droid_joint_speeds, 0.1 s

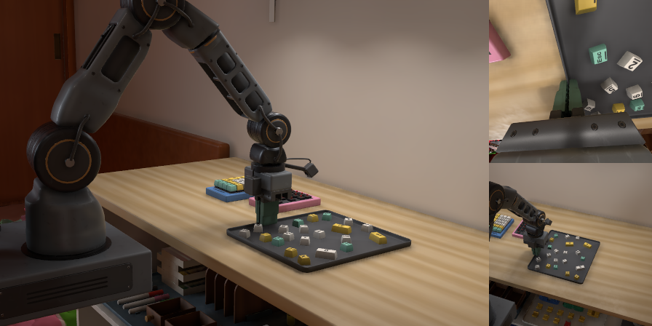R joints 9 25 116 0 39 -10, 461 -65 18, 0 0 -100, 1 -100 0, 2. Torso joints 375. Base. Camera -307 -1103 407, 55 81 -21, 83 -56 2

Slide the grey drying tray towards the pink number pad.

[0.00, 0.00, 0.02, -0.01, -0.06, 0.02, 0.75, 0.000, 0.000, 0.000, 0.00]
